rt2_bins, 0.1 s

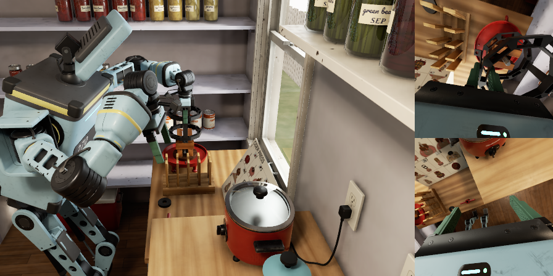R 443 -234 490, 26 0 -97, 0 -100 0, 110. L 418 415 291, -1 0 -100, -17 99 0, 19. Base. Camera 638 -1146 1004, -6 89 -46, 100 8 1

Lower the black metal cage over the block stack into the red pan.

0 128 128 128 128 128 128 0 128 128 126 128 128 128 232 128 128 128
